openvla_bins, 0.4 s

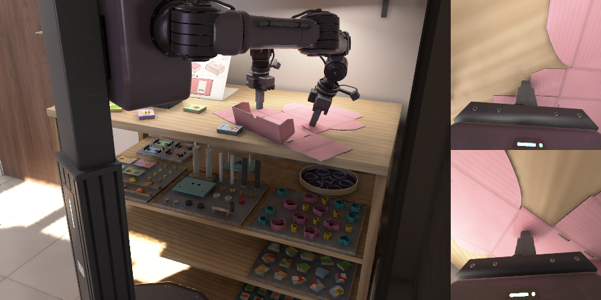R 292 -92 1410, -20 75 63, -26 58 -78, 0. L 129 -165 1601, 1 92 40, 60 32 -74, 0. Base. Camera 506, 0 -92 -40

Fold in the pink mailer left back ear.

128 128 128 128 128 128 0 128 119 123 90 139 103 0 128 128 128
